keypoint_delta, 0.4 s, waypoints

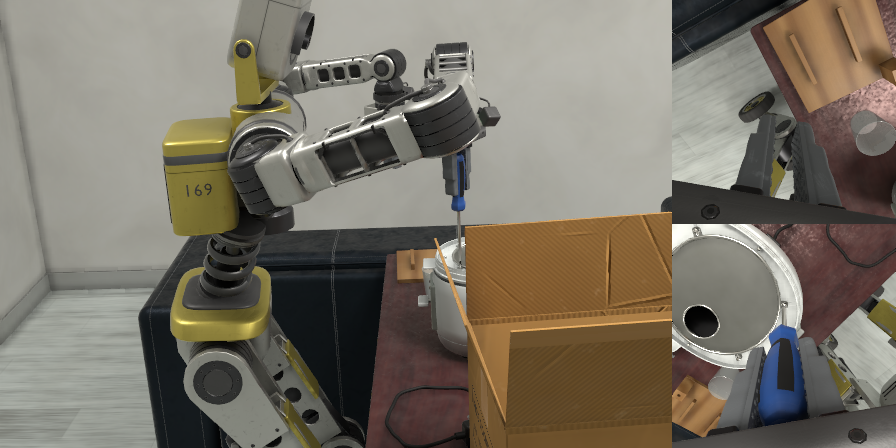R 171 493 1559, 2 100 2, -67 3 -75, 24. L 83 574 2013, -1 100 0, 72 0 -70, 15. Base. Camera 817, -2 33 94, 100 7 0

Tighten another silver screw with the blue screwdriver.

R497505505493501460512500528 L501500500499501500499501500 B500500500
